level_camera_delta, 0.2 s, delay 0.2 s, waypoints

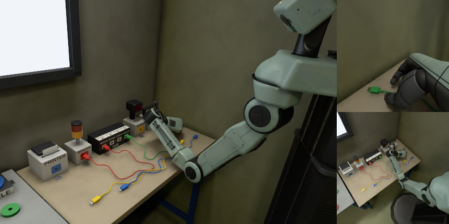R 96 631 1243, 3 66 75, 100 -2 -2, 13, tips 20 34 148, 21 79 150, 8 52 90, -13 49 80. Base. Camera 666, 4 40 92, 99 -10 0

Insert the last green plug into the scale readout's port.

R502506526499501500501t500499501i500500501m500500500r500499500 B501500500
